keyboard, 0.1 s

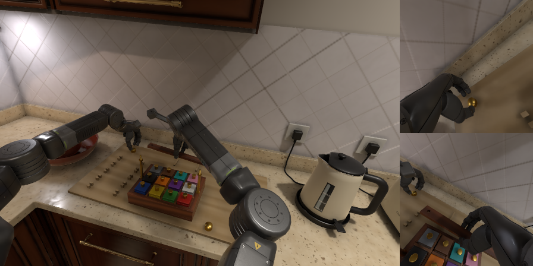R -44 436 622, -17 98 6, 29 -1 96, 19, tips 15 28 124, 24 63 125, 6 62 125, -10 41 58, -21 40 53. L -268 542 807, 0 100 0, -28 0 -96, 29, tips 15 -25 124, 24 -69 126, 6 -69 125, -10 -40 66, -21 -39 60. Base. Camera 588, 4 49 87, 100 -8 0

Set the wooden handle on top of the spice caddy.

R> a6 r13 s18 x15 ring 0 1 -1 L> x1
